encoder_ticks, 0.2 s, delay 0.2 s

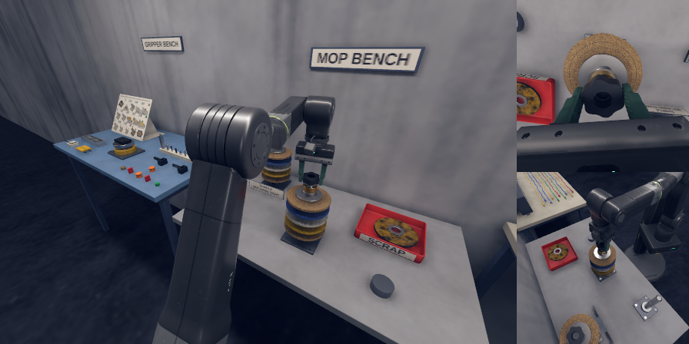R joints 61 38 49 0 93 -5, 293 -545 262, 0 0 -100, 83 56 0, 54. Torso joints 346. Camera -96 -55 633, 71 -51 -50, -58 -81 0
2737,2479,2606,2048,3104,1993,54,346

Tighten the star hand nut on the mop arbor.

2739,2481,2603,2052,3108,2607,44,346
